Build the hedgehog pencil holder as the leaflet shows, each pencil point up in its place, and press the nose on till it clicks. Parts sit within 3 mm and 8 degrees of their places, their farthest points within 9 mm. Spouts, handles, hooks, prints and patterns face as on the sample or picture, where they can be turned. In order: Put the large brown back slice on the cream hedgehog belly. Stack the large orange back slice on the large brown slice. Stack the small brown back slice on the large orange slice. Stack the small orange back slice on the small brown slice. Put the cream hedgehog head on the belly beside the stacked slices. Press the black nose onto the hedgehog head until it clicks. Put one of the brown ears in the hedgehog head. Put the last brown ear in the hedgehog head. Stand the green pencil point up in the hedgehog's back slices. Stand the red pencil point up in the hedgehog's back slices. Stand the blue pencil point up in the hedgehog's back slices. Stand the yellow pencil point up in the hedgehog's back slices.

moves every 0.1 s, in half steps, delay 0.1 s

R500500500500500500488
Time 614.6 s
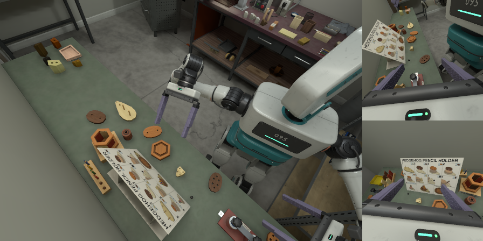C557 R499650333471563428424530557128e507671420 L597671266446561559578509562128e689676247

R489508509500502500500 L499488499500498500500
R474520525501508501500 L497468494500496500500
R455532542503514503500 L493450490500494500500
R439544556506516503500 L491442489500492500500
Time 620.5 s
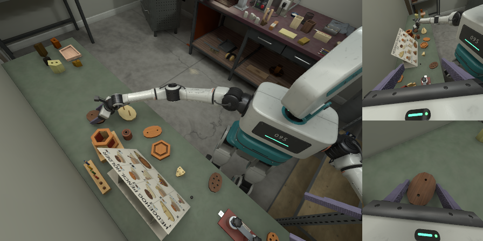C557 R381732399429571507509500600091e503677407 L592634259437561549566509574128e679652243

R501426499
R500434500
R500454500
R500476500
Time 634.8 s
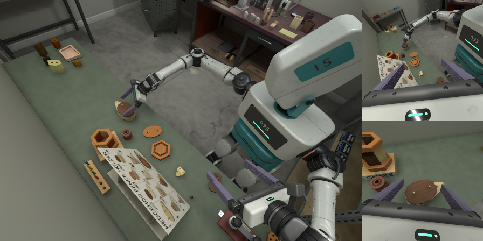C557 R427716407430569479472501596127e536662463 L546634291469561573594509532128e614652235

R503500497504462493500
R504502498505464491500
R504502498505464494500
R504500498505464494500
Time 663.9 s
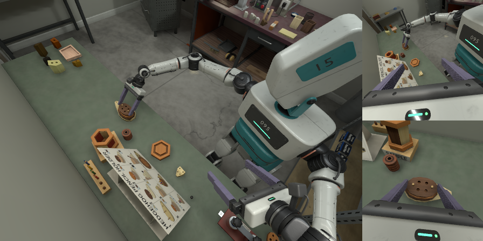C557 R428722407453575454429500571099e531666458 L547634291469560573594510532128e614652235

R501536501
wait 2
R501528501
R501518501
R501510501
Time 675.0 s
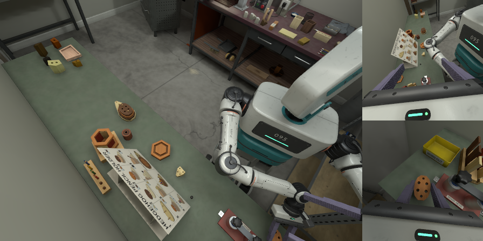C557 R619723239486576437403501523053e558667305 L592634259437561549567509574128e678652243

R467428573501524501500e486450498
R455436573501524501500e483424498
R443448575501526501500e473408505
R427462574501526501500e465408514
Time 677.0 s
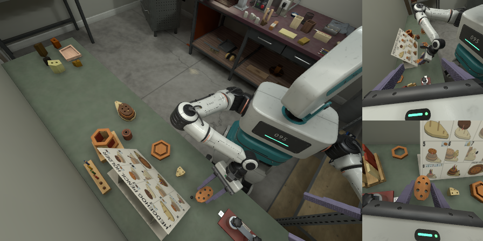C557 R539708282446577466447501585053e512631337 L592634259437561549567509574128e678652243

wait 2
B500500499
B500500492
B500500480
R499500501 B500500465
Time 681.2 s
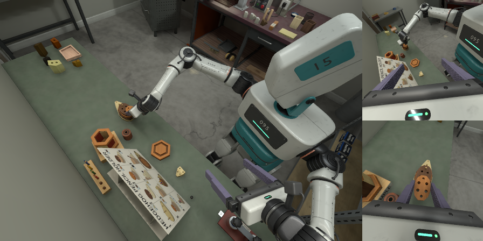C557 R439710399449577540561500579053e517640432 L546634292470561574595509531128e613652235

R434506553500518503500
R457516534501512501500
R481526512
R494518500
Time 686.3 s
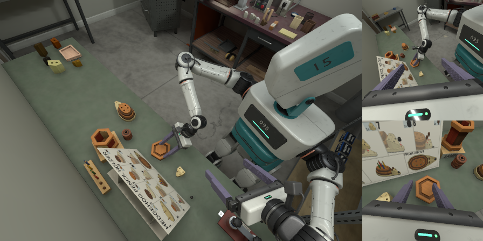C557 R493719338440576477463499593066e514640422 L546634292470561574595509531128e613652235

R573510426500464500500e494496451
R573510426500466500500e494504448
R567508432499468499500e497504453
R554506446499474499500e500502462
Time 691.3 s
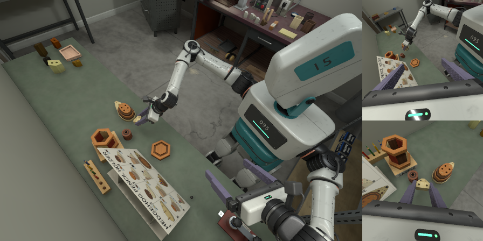C557 R453705380437577508513500599042e522638443 L546634292470561574595509531128e613652235

R425500580501530501500e496504493
R425500580501530501500e493504487
R426500579499530501500
R427502580499530501500
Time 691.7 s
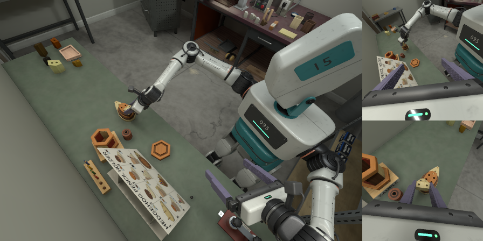C557 R436706398441577523536500593042e521639441 L546634292470561574595509531128e613652235

R427504580501532501500
R427508577501532501500
R433518571501532501500
R452542554501532501500
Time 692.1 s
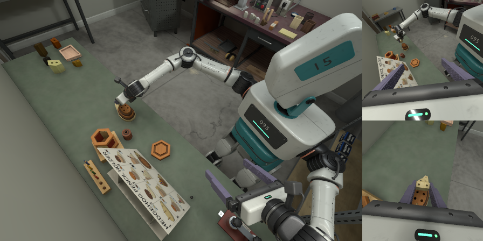C557 R421707415448577536557500582042e518641434 L546634292470561574595509531128e613652235

R473562532501528501500
R488558513500516503500
R497544500500506503500
R501524499
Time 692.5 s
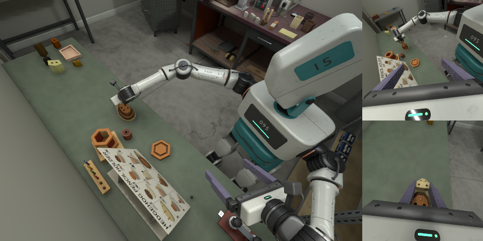C557 R415719422454577545570500571042e513649422 L546634292470561574595509531128e613652235

hold
hold
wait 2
R500506497499500499500
R500512497
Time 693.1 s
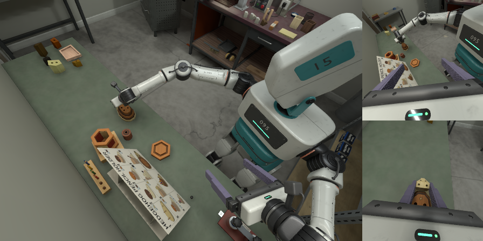C557 R415721422454577545570500571042e513651421 L546634292470561574595509531128e613652235

R501516499
R500518500
R500522500
R500526500
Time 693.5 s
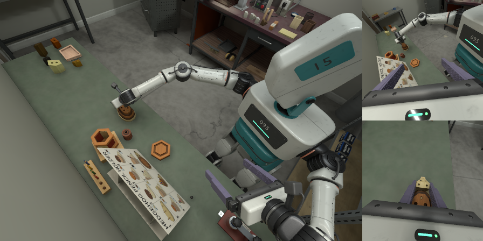C557 R415724422455577545570500571042e513653420 L546634292470561574595509531128e613652235

R499526499
R499524499
R500524500
hold
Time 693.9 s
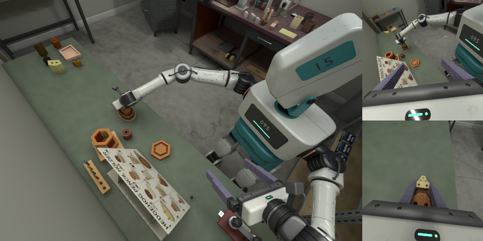C557 R415726422454576545571500571042e513655419 L546634292470560574595510531128e613652235

hold
R500512500
R500504500498500496513
R500502500
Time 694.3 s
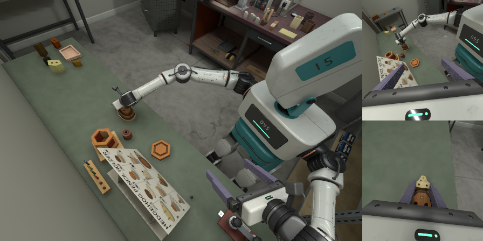C557 R415726422454577545571500571042e513654419 L546634292470561574595509531128e613652235

R500500500
hold
hold
R500500500
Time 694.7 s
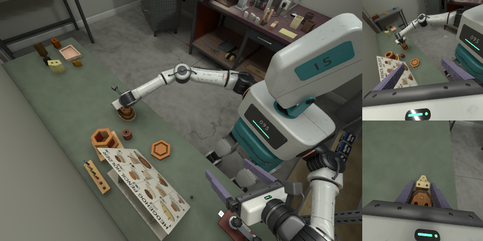C557 R415726421455577545570499571055e513654419 L546634292470561574595509531128e613652235

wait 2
R500476500
R503452497500498500482e502464510
R515436481500492500500e509450531
R529432461499482499500
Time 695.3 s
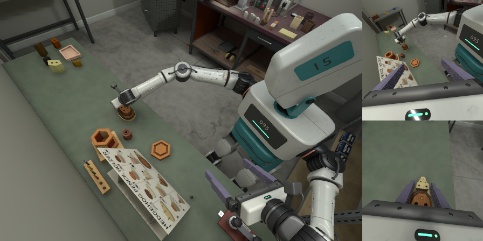C557 R415721421455577545570500571055e513651420 L546634292470561574595509531128e613652235

R541434442496472496500
R550440432497466494500
R557452425497464494500
R563466419496464493500
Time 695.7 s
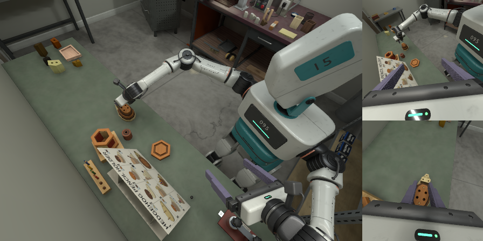C557 R424707410449579534555500583037e517641432 L546634292470561574595509531128e613652235

R564480415497462492500
R565492413498462493500e512486519
R567502412498464493500
R570510412498464493500
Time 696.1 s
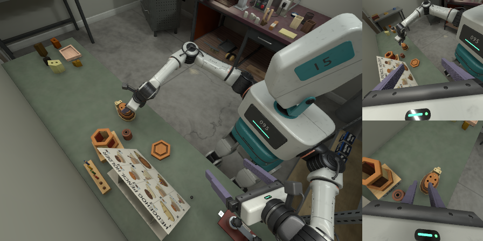C557 R438702391445581517529500596037e521637439 L546634292470561574595509531128e613652235

R570516412498462493500
R571520413498462493500
R571520413500464492500e495494485
R570520412500464492500e492490476
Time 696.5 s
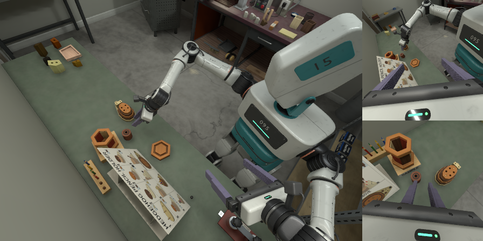C557 R453705372446584501502500600037e521637439 L546634292470561574595509531128e613652235

R571520410501462493500e491494475
R574522413501462493500e489498471
R574522413501464493500e488498464
R574520413501464493500e487498458
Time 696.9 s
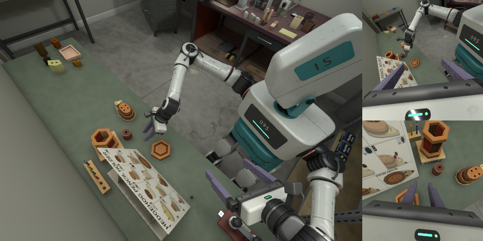C557 R468709353452587488474499597037e518636433 L546634292470561574595509531128e613652235

R574520413500464494500e489496454
R573520414501464496500
R573520414503462494500
R573520414503462494500
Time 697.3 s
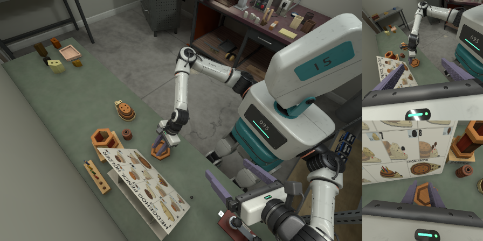C557 R484714334460589477449499586037e516635422 L546634292470561574595509531128e613652235

R574522416503464494500
R574520416503464494500e496504428
R574520416504464496500e501502424
R574518416504464496500
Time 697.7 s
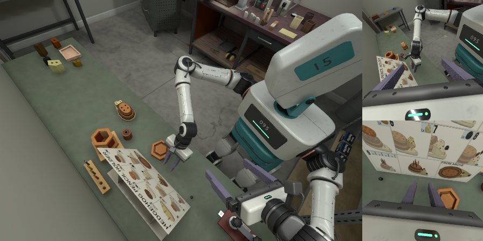C557 R500718315471591470427500569037e514636407 L546634292470561574595509531128e613652235

R575520417504462496500
R574520419503462497500
R571520419504464498500
R567518423504466498500
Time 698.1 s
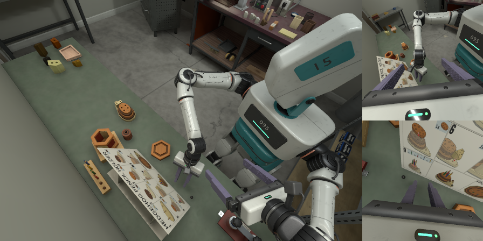C557 R517722297483593467411500545037e515639390 L546634292470561574595509531128e613652235

R555514439503474497500
R538510459501482499500e516510457
R519504480500490500500e509500479
R505500494
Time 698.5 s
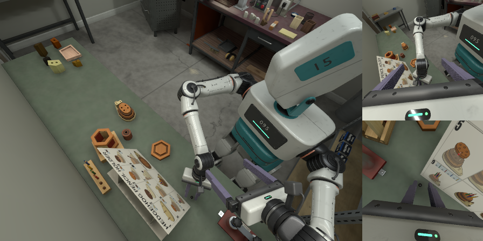C557 R529726283491594467404500527037e519643376 L546634292470561574595509531128e613652235

R500500500
hold
R500502500
R500512500
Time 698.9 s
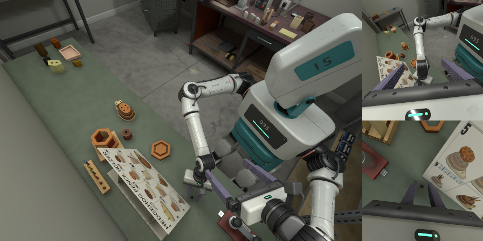C557 R529726282491594467403500525037e519643375 L546634292470561574595509531128e613652235

R499526499
R499532499
R499530499
R500524500499500499500
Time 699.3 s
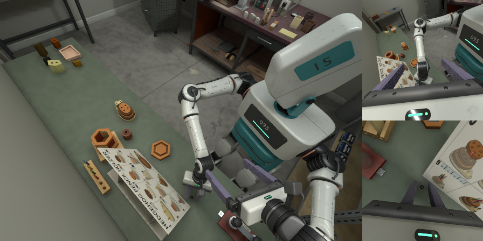C557 R529731282491594467403500525037e519645375 L546634292470561574595509531128e613652235

R500518500
R499510501
hold
hold
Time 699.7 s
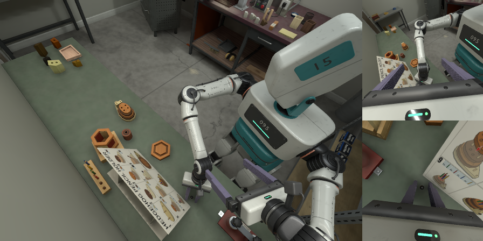C557 R529735282492594466403500525037e519648374 L546634292470561574595509531128e613652235

R500500500500500500463
hold
hold
hold
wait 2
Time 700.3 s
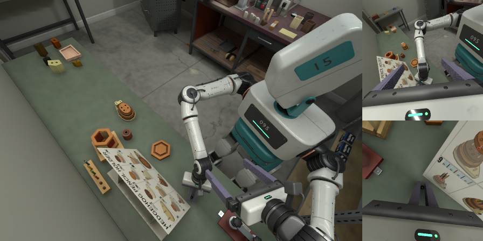C557 R529735282492594466403500525014e519648374 L546634292470561574595509531128e613652235

hold
hold
R500478500
R499458504500504500500
R492454514500516500500
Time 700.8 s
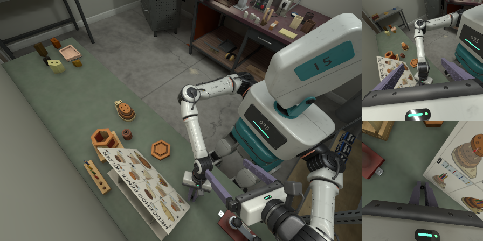C557 R529731282492594466403501525014e519647375 L546634292470561574595509531128e613652235

R485462524500528500500
R478468529500534500500
R478470532501534501500
R480472533503534500500
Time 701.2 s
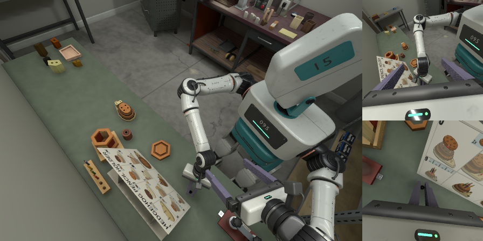C557 R526723287485594468411501545014e518641378 L546634292470561574595509531128e613652235

R481472532501534499500e502468516
R481472532500536500500
R480472533500536500500
R480472533500534500500
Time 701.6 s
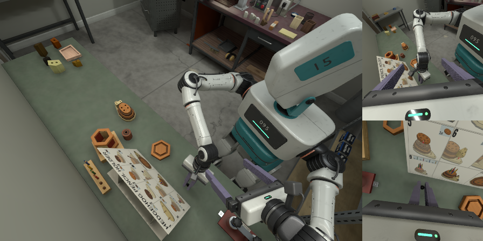C557 R521717295477594474426500567014e519634382 L546634292470561574595509531128e613652235

R481472532501534501500
R482472530501534501500
R484474529501532499500
R487480526501524499500
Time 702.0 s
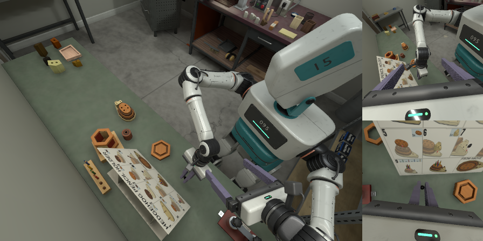C557 R517711301471594481445500584014e519630385 L546634292470561574595509531128e613652235

R489486517500516500500
R496492507500510500500
R500498503
hold
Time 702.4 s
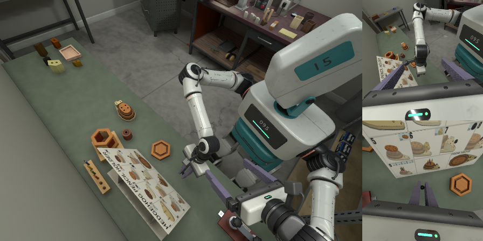C557 R516708305470594484455500589014e519628387 L546634292470561574595509531128e613652235

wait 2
B500500496
B500500489
B500500480
L499500501 B500500472
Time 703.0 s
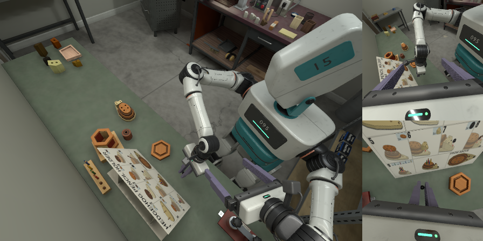C557 R515708306469594485456500590014e520627388 L545634293471561574595509530128e611652235

R499500501 B500500464
L499500501 B500500457
B500500450
B500500443
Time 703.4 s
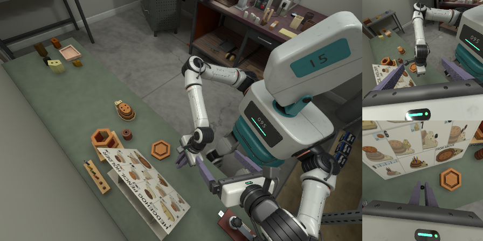C557 R510708319468594488466500594014e523628400 L538634303479561577598509519128e598652238

B500500437
L500500503 B500500432
R500500503 B500500428
B500500425
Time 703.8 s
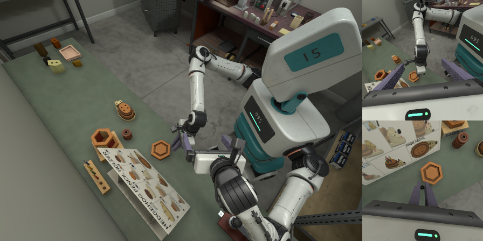C557 R504708342466594494484500599014e532628419 L528634321494561579600509501128e575652247

B500500422
B500500419
B500500418
B500500418
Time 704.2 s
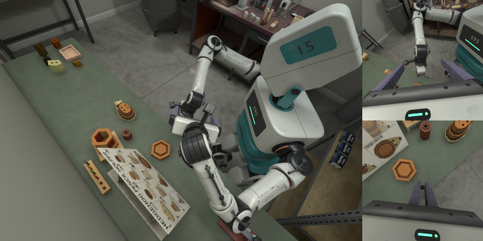C557 R503708373466594502508500600014e549628441 L522634347513561579597509477128e549652263

B500500418
B500500419
B500500422
B500500425
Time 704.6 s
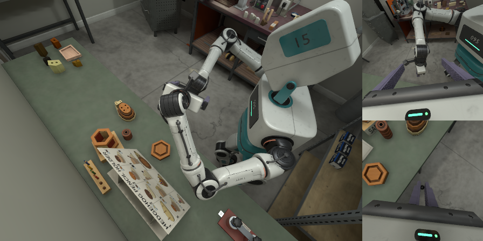C557 R510708404467594511532501595014e571628459 L522634374532561573588509454128e528652286

B500500428
B500500433
B500500438
R499500499 B500500444
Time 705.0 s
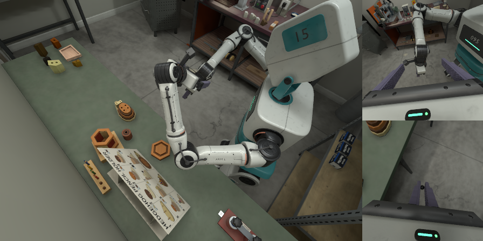C557 R522708430471594517552501585014e594628470 L527634398547561564576509436128e514652311

B500500450
L499500499 B500500457
B500500464
B500500472
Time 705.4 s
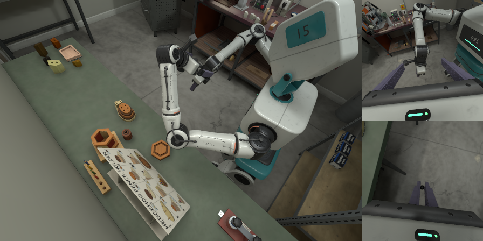C557 R534708446474594522565501576014e611628474 L534634413556561556565509425128e507652329

R499500499 B500500480
L499500499 B500500489
R500500497 L498500496 B501500496
B506500500
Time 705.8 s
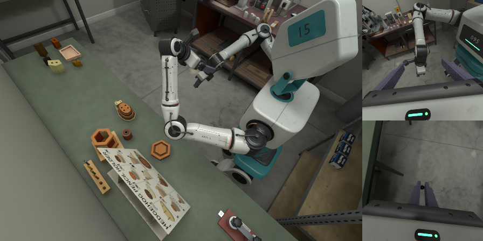C557 R540708452475594524570501572014e618628475 L537634419560561552560509420128e505652338

R499500499 B513500501
B522500501
B531500500
B539500500
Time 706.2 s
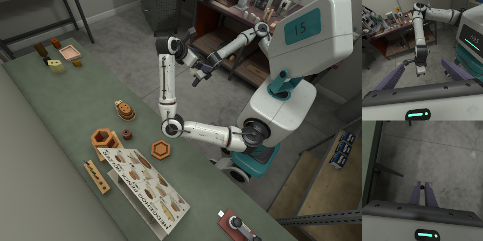C557 R536708455475594524570500572014e614628478 L534634422560561553560510421128e501652340

B545500501
B551500501
L499500501 B557500501
B562500501
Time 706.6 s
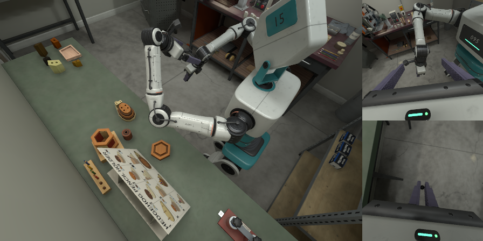C557 R521708467475594524570500572014e599628491 L519634434560561553560510421128e487652353

B565500502
B568500502
B569500501
B570500501
